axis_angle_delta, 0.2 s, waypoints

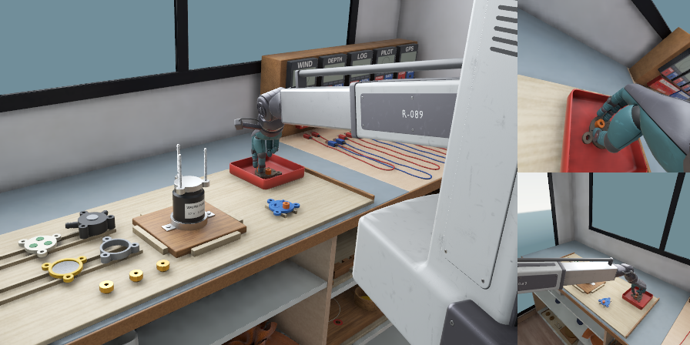R 874 77 37, 0 -1 -100, 98 -17 0, 21, tips 15 30 122, 24 65 123, 6 66 123, -9 31 79, -18 32 70. Base. Camera -399 533 572, 87 -31 -38, -32 -95 3

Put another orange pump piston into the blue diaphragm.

position: 0.0 0.1 -0.3; gripper: 2.1; thumb: 0.0 0.0 0.0; index: 0.0 0.0 0.0; middle: 0.0 0.0 0.0; ring: 0.0 0.0 0.0; little: 0.0 -0.1 0.0
base: 0.0 0.0 0.0
